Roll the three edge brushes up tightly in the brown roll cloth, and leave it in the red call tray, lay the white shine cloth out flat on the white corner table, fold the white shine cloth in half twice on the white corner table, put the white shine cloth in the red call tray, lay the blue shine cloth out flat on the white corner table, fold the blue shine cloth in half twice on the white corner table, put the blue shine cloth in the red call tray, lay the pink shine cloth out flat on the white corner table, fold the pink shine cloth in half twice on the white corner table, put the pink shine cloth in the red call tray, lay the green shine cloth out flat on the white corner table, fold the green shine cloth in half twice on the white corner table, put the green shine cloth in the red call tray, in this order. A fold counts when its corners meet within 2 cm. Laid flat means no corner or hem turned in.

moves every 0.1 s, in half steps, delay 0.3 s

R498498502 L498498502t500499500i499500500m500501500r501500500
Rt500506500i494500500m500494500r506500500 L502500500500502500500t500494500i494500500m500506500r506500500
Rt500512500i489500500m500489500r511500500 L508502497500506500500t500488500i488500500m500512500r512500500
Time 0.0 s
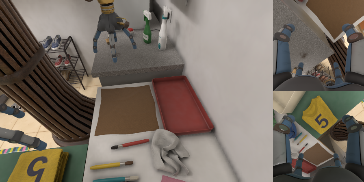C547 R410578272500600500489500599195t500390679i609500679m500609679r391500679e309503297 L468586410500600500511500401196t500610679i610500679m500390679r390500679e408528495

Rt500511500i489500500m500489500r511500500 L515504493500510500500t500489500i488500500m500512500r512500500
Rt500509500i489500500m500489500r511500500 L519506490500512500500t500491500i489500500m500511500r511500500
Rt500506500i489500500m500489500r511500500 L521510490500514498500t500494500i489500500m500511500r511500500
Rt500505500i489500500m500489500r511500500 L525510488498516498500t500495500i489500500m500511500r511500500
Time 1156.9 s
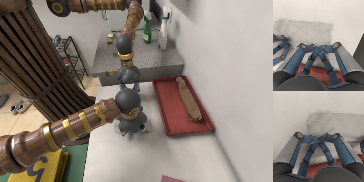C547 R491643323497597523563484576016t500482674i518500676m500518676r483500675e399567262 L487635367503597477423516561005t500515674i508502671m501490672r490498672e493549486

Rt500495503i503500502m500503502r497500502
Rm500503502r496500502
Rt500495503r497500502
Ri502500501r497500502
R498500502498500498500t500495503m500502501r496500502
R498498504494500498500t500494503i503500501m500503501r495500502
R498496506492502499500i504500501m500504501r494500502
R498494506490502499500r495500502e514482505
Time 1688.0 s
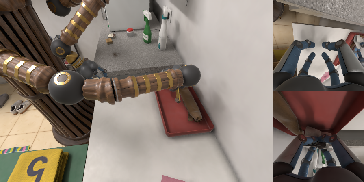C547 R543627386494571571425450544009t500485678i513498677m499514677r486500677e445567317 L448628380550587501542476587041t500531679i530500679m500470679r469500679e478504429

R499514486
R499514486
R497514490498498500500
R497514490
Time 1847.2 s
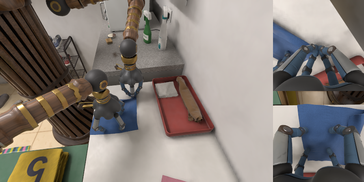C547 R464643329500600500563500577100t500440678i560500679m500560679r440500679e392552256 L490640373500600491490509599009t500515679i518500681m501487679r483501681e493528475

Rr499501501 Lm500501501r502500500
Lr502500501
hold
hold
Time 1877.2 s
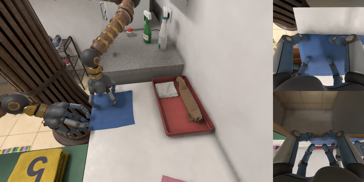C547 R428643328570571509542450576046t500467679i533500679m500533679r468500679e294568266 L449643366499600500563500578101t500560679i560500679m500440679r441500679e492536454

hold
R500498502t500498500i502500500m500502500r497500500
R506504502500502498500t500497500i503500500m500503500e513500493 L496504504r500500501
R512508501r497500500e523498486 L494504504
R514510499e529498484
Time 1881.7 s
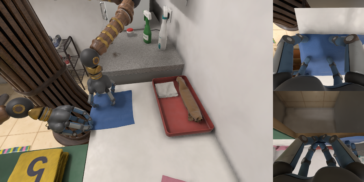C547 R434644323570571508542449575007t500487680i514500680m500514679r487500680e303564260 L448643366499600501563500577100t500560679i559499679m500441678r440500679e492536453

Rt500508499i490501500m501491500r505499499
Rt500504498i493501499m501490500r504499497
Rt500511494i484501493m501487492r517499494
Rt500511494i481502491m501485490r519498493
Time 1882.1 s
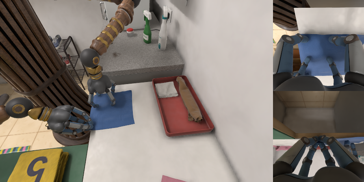C547 R434644323570571508542449575004t500489682i512499683m499513682r487501683e303564260 L448643366500600501563500577100t500560679i559500678m500441678r440500679e492536453

hold
Rt500512494i482501492m502485491r519498492
Rt500513494i481501491m502483491r520498491
Rt500514493i479501490m501482490r522498490
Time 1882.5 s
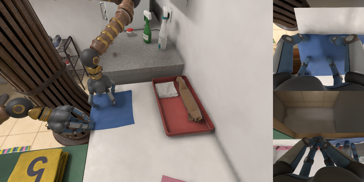C547 R434644323570571508542449575003t500490681i510499684m498512682r488502684e303564260 L448643366500600500563500577100t500560679i559500678m500441678r440500679e492536453

Rt500514492i477501488m501481488r523498488
Rt500514492i477500489m501481489
Rt500511494i483500492m501485492r518498492
hold
L498496502t500499500i498500500m500502500r503500500
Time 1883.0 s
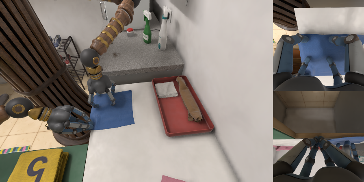C547 R434644323570571508542449575002t500491681i511500684m499512682r489502684e303564260 L448643366500600500563500577100t500560679i559500678m500441678r440500679e492536453

L498488502t500493499i490500499m500510499r511500498
L496482502t500488498i483500497m500517497r518500496
L496478502t500487497i482500496m500518496r518500495
L494478502500500498500t500500501i501500501m500499501r499500501
L490480503500500494500t500499502i503500503m500497503r497500503
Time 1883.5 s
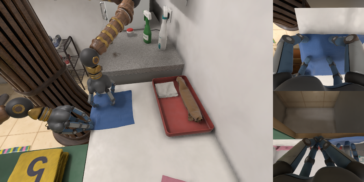C547 R434644323570571508542449575002t500491681i511500684m499513682r489502684e303564260 L448641366500600500563500577091t500556678i554500678m500446678r446500678e492535454

L482484505501500488500t500504502i505500503m500495503r494500503
L475486508502500480500t500495499i491500499m500509499r508500499
L469486509502500474500t500499500i499500500m500501500r500500501e487472433
L467488509501500468500t500496499i495500498m500505498r504500499e482476421
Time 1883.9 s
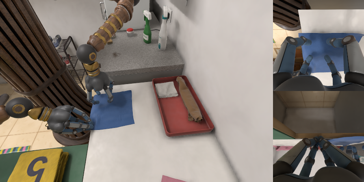C547 R434644323570571508542449575002t500491681i511500684m499513682r489502684e303564260 L446637366503600500563498578079t500550679i548500678m500452678r452500678e492532451

L465490509503500468500t500500501i504500501m500496501r496500501e475488414
L466494507503500468500e469496408
L468498505504500470500t500497501i498500501m500502501r503500501e462502407
L468500503504500472500t500491500
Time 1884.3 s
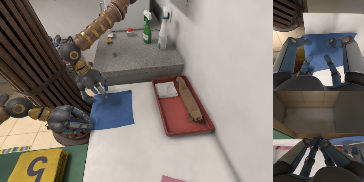C547 R434644323570571508542449575002t500491681i511500684m499513682r489502684e303564260 L440634368524597502561484577072t500548678i544500678m500456678r455500678e488527436

L470504502504500472500t500495500
L468508501502500470500t500495500i496500500m500504500r505500500
L468512501504500470500t500497500i496500500m500504500r505500500
L468512501504500472500t500499500i499500500m500501500r501500500e433522411
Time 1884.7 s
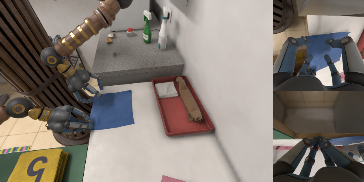C547 R434644323570571508542449575002t500491681i511500684m499513682r489502684e303564260 L434634368545589504556468577066t500542679i543500679m500457679r457500679e480529416

L472514502502500474500t500495498i494500498m500506498r507500498e429500411
L480514504502500476500t500499500i499500500m500501500r501500500e436496425
L486516503502500480500t500496500i497500500m500503500r504500500e448512446
Ri482500492 L490520503503500484500t500498501i498500501m500502501e459524463
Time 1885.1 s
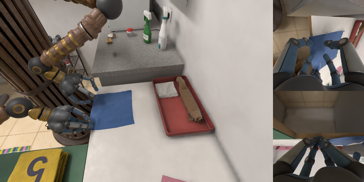C547 R434644323570571508542449575002t500491681i511500684m499513682r489502684e303564260 L428636368563577506547456576060t500539679i540500678m500460678r461500679e466532397

Rt500512494i481500491m501483491r519498491 L494524504501500486500t500499500i498500500m500502500r503500500e461520467
Rt500511494i482500491m501485491r518498491 L494528504501500488500t500493497i490500496m500510496r511500496e457508463
Ri482501492m501485492 L494526502501500490500t500499500i499500500m500501500r501500500e455504463
Rr518498492 L496522502501500492500t500495499i494500498m500506498r506500498e470506476
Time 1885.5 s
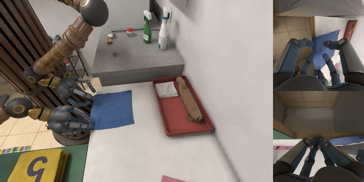C547 R434644323570571508542449575002t500491681i511500684m499513682r489502684e303564260 L426640368574567507540448575052t500535679i536500678m500463678r465500679e456536387

L498514504t500503501i504500502m500496502r495500502
Ri481501491m501484492r518498492 L498506504t500503501
Ri482501492m501485492 Lm500497502
Li501500501
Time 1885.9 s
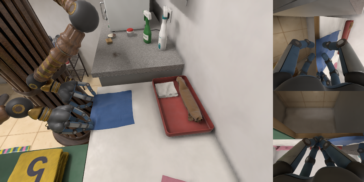C547 R434644323570571508542449575003t500490682i511499684m499513682r489502684e304564260 L426645369579561508536444575043t500531678i531500677m500469677r470500677e449537382

hold
Rt500512494i481501491m501484491r519498491 L502498502t500499500m500501500r501500500
Rt500513493i479501490m501482490r521498490 L508500503r500500501
Rt500514492i478501489m501481489r522498489 L512500503
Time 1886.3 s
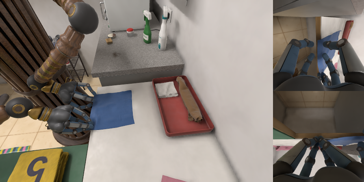C547 R434644323570571508542449575003t500490682i511499684m499513682r489502684e304564260 L426646369578562508536444575050t500535679i535500679m500465679r466500679e449538382

Rt500515491i477501488m501480488r523498488 L514500503
Rt500516491i475501487m501479487r525498487 L516500505
Rt500511494i482501491m501485492r518498491 L514500505r500500499
Ri483501492r517498492 L510502503t500499500i499500500m500501500r503500499
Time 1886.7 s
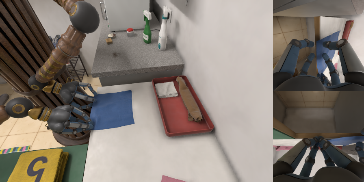C547 R434644323570571508542449575002t500491681i511499684m499512682r489502684e303564260 L428646369578562508536444575048t500534679i535500679m500466679r466500679e451537383

L506502504t500496499i494500498m500506498r508500497
L502500506t500497500i496500500m500503500r503500500
Rm501485492 L498498506t500495498i493500497m500507497r506500497
Rt500512494i481501491m501484491r519498491 L498496506t500491496i486500494m500514494r512500494
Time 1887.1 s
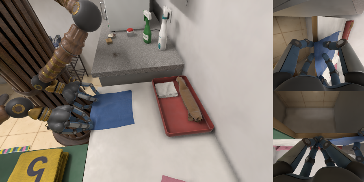C547 R434644323570571508542449575002t500491681i511499684m499512682r489502684e304564260 L431647369578562508536444575046t500533678i533500678m500468678r468500678e453537384

Rt500513493i480501490m501483490r520498490 L496494506t500485493i477501489m500523489r522500489
Ri478501489m501482489r522498489 L494494506t500489495i483501492m500517492r517500492
Ri480501490m501483490r520498490 L494496506t500490495i486501492m500514492r514500493
Rt500511495i483501492m501485493r518498492 L496496506t500496499i494500498m499507498r507499498
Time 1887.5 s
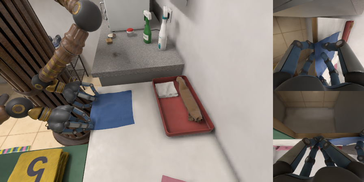C547 R434644323570571508542449575002t500491681i511499684m499512682r489502684e303564260 L430646370578562508536444575022t500522674i520499673m500481673r482500672e453537385

L496496506t500499501i499499501m499503500r502499500
Rt500511494m501485492 L498496506t500499501i498500501r503499500
L498496506t500497500i496500499m499506498r506499498
L496494506t500496499i494500498m499507497r507499497
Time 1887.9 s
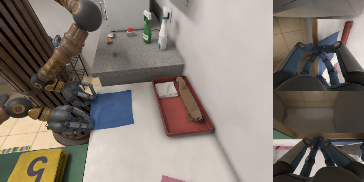C547 R434644323570571508542449575002t500491682i511500684m499512682r489503684e303564260 L430645371578562508536444575009t500516672i512500670m501487671r488501671e453537385

L496494506t500495498i493500497m499509496r508499496e494494494
L496496506t500492496i490500494m499512493r512499493
L494498506t500491495i488500493m499515491r514499492
L495498508t500491495i488501493m499515491r515499492
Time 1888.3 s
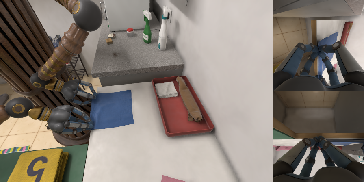C547 R434644323570571508542449575002t500491681i511500684m499512682r489502684e303564260 L429644372578562508536444575008t500515674i511500671m501488672r488501672e453536384

L495498508t500491495i488501493r515499491
Lm499516490
L495500508t500490494i487501492
hold
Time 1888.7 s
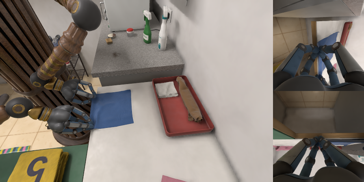C547 R434644323570571508542449575002t500491681i511500684m499512682r489502684e304564260 L429644372578562508536445575007t500514674i510499671m501488673r489501672e452536384

Lr516499490
Ri481500491 Lm499517489
Rt500512494i480500491m501484491r520498491 L498500506500498500500
Rt500513493i479500490m501482490r521498490
Ri478500490 L496500506500500500500
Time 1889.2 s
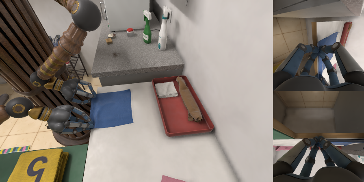C547 R434644324570571509542449575002t500491681i511500684m499512682r489502684e304564260 L428644373578562508536445575007t500514674i510499671m501488673r489501673e452536384

Rt500511494i482500491m500485492r518497491
Ri482500491
Rt500512494i481500491m501483491r520497491
Rt500513493i479500490m501482490r522497489
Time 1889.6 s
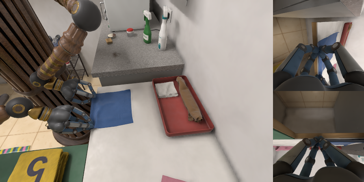C547 R434644324570571509542449575002t500491681i511500684m499512682r489503684e304564260 L428644373578561508536445575007t500514674i510499671m501488673r489501673e452536384

Ri478500489m501481489r523497488
Rt500515492i476500488m501479488r524498488
Rt500515491i475500487m501478487r525498487
Rt500516491i474500487 L498500504
Rt500516490i473500486m501477486r527497486
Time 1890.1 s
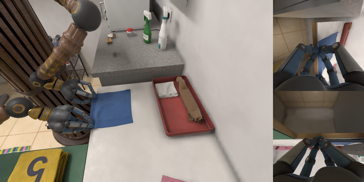C547 R434644324570571509542449575002t500491681i511500684m499512682r489502684e304564260 L428644373578561508536445575007t500514674i510499671m501488673r489501673e452536384

Rt500517490i472500485m501476485r528497485
Rt500518489i470500484m501474484r530497484
Rt500519489i469500483m501473484r531498483
Rt500520488i468500482m501472482r532498482
Ri467500481m501471481r533498481
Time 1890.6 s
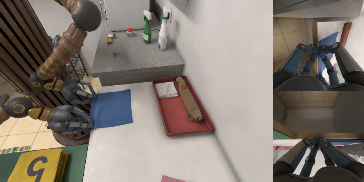C547 R434644324570571509542449575001t500491681i510500684m499512682r490502684e304564260 L428644373578561508536445575007t500514674i510499671m501488673r489501673e452536384

R502496500t500521487i466500480m501470480r534498480 L500498506500500502500
R504490500498500500500t500522486i464500479m501469479r535498479 L504494506500500506500
R506484502498500502500t500518489i470500483m500474484r530498483 L508488505499500510500
R510478501498502502500t500514492i477500488m500480488r523498488 L512484505499500514500
R512476501498502502500t500510495i483501492m500486492r517498492 L516480505499500516500
R510474501496502504500t500511494i481500491m500484491r518497491 L518478505499500518500
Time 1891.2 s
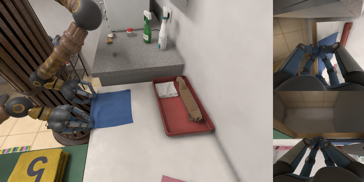C547 R434643324570571508542450576001t500491681i511500684m500512682r490502684e305563259 L429643373577564508537446575007t500514674i510499671m501488673r489501673e455534386

R514470501497502510500t500512494i480500490m500483491r520497490 L522474504500500522500
R524466502497502518500t500513493i478500489m500481490r521497489 L531468506500500526500
R533464505496500524500i477500489m501480489r523497489 L535466507500498526500
R537466505496500526500t500514492i476500488m501478488r525497488 L535470507500496526500e552442574
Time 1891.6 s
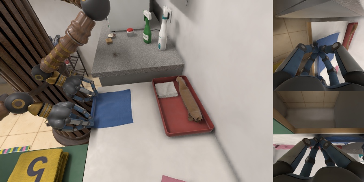C547 R436638324567574507545452576002t500491681i511500684m500513682r489503684e313559255 L432639373568573507544451576006t500514674i510499671m501488673r489501673e466525396

R529474506498500520500t500515492i475500487m501477487r526497487 L525476506502498520500e537456557
R512486503t500516491i473500486m500476486r527497486 L510486503
R500494500498500502500t500517490i472500485m500475485r528497485 L500496504500500502500
Ri470500484m500474484r529497484
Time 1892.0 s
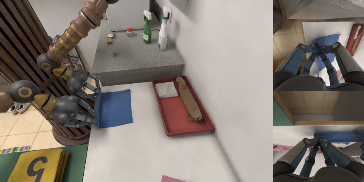C547 R443631325554584505552462576001t500492681i511500684m500513682r489503684e337548248 L439633373553584508551460576006t500514674i510499671m501488673r489501673e477514411

Rt500518489i469500483m501473483r531497483
Rt500519488i468500482m501472482r532497482
Rt500520488i467500481m501470481r533497481 L500500504
Rt500521487i466500480m501469480r534497480
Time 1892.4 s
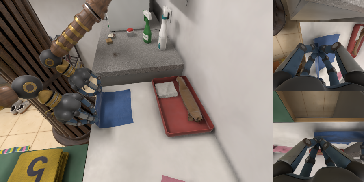C547 R443630325552585505553463576001t500492681i510500684m499513682r490503684e338547247 L440632374551586509552461576006t500514674i510499671m501488673r489501673e477514412

Ri464500479m501468479r536497479
Rt500522486i463500478m500467478r537497478e496508502
Rt500523486i462500477r538497477e485528507
Rt500524485i461500476m501465476r539497476e473548514
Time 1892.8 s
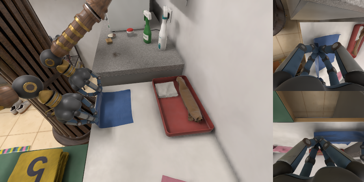C547 R444630325552586505553464577001t500492681i510500684m500512682r490503684e338547247 L440632374551586509552461576006t500514674i510499671m501488673r489501673e477514412

Rt500524484i460500475m501464475r540497475e468558521
Rt500525484i459500474r541497474e470558522
Re472558524
Re472560528
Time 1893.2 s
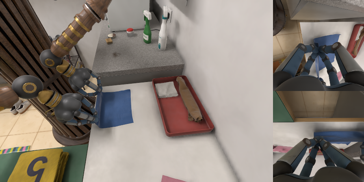C547 R444630325552586505553463577001t500492681i510500684m499512682r490503684e333557250 L440632374551586509552461576006t500514674i510499671m501488673r489501673e477514412

Re472560530
Rt500524484i460500475r540497475e474558532
Rt500524485i461500476m500465476r539497476e479558534
Rt500525484i459500474m501463475r541497474e486540525
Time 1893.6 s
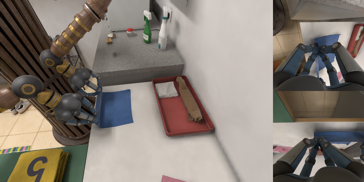C547 R444630325552586505553463577001t500492681i510500684m499512682r490503684e327569256 L440632374551586509552461576006t500514674i510499671m501488673r489501673e477514412

hold
hold
Rm501463474
hold
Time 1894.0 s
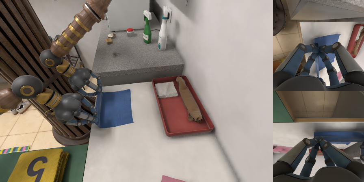C547 R444630325552586505553463577001t500492681i510500684m499512682r490503684e323578261 L440632374551586509552461576006t500514674i510499671m501488673r489501673e477514412

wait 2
Le511524515
Le518546527
Re502500500 Le521558532
Le517558531
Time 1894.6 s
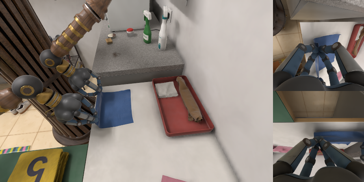C547 R444630325552585505553464577001t500492681i510500684m499512682r490503684e323578261 L440632373551586509552461576006t500514674i510499671m501488673r489501673e478516413

Le515558531
Le510560529
Le508540521
hold
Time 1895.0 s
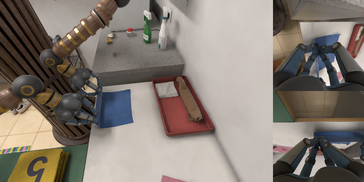C547 R444630325552586505553464577001t500492681i510500684m499512682r490503684e323578261 L440632374551586509552461576006t500514674i510499671m501488673r489501673e482528420

hold
R510490501499500510500 L508490505501498510500
R522480504498500520500 L523480506502498520500
R535474507496500528500 L535476507500498526500
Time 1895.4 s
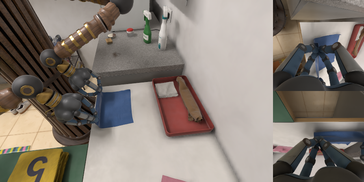C547 R444630325552585505553464577001t500492681i510500684m499512682r490503684e323578261 L440632374551586509552461576006t500514674i510499671m501488673r489501673e483533423

R539470507497500532500 L537474507500498530500
R537470505496500530500 L535472507503498532500
R533472505496500530500 L531474506502498530500
R531476506496500530500 L529478506502498530500
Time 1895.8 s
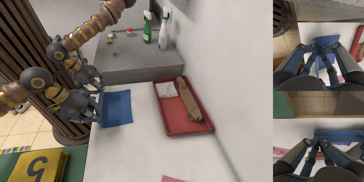C547 R450626325534594504559476577000t500492681i510501684m499512682r490503684e347573256 L445628374534593510557471577006t500514674i510499671m501488673r489501673e489529438

R533478505496500528500 L531482506504498530500
R535482505496500528500 L531486506502498530500e509506557
R535488505496500528500 L531490506502500530500e506510550
R533496507496500528500e594452517 L533496507502500530500e504520546
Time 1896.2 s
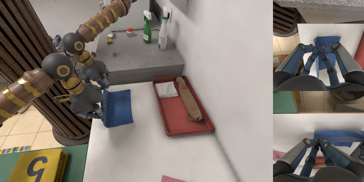C547 R456621326513599502562491578000t500493681i510501684m499512682r490503684e370565256 L451623375512598513561482577006t500514674i510499671m501488673r489502672e492528453

R535500505496500526500i459499474e587436515 L533504507500500528500e503528542
R534506503496500526500e584452525 L533508505500500526500e499530536
R534510503498500526500e581460532 L531512506500500526500e498534528
R535514505498500524500e579458534 L533516507500500526500e496538524
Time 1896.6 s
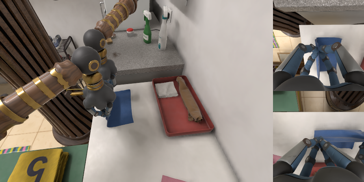C547 R463620327491600499563506578000t500493681i510501684m499512682r490503684e390555260 L458623375490599514564495577006t500514674i510499671m501488673r490502672e493531463

R533516505496500524500e575468540 L531520508498500526500e495538518
R531516506496500522500e572472544 L529520508498500524500e495536512
R529518506498500520500e568470545 L529518508500500522500
R528518504498500520500e564482549 L527518506500500520500
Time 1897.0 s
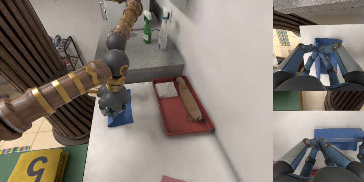C547 R470624327472596497560520578000t500493680i510501684m500512682r490503684e406547267 L464626376471595514564509577006t500514674i510499671m501488673r490502672e493539468

R528520504498500520500e561502555 L524522504498500520500
R526522502496500520500e561498559 L525526506498500520500
R526524504496500520500t500522486i462499477m501466477r539497477e559494563 L525526506498500520500
R524524504497500518500t500524484i459499474m501464474r542497474e557500566 L522526504497500518500
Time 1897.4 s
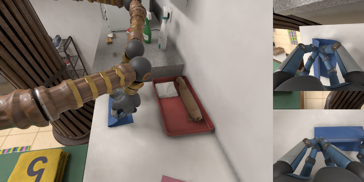C547 R476628328456590496556531577000t500493680i510501684m499512682r490503684e419543277 L470630377455589513561520576006t500514674i510499671m501488673r490502672e491546470

R520522502497500514500e549500560 L519524507499500516500
R514518501497500510500t500522486i462498477m501466477r539497477e538500551 L512518505499500512500
R510512501499500508500t500520487i465498479m501469479r536497479e532500544 L508512503499500508500
Rt500522486i462498477m501466477r539497477 L504508504
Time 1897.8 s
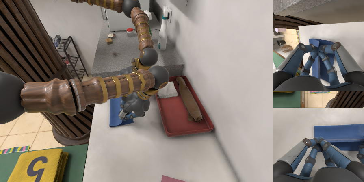C547 R481633329443582495551540576000t500493680i510502683m499512682r490503684e431542290 L475636377442581511557530576006t500514674i510499671m501488673r490502672e489553468

R500500500t500524484i459498474m501463474r542497474
hold
hold
R502502502498498502500 L502502504500500502500
